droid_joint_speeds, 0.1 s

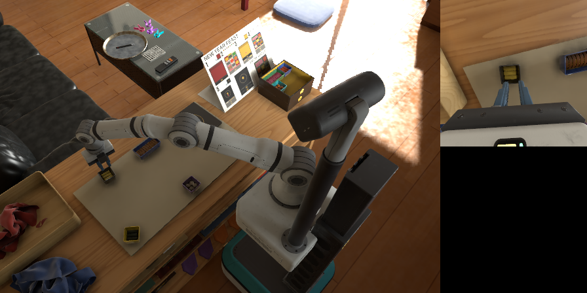R joints -35 69 40 0 71 42, 671 433 107, 0 -1 -100, -11 -99 1, 21. Torso joints 494. Base. Camera -212 643 1308, 42 -41 -81, -70 -71 0

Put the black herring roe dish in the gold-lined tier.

[-0.01, 0.19, -0.19, 0.00, -0.01, 0.01, 0.81, 0.000, 0.000, 0.000, 0.00]
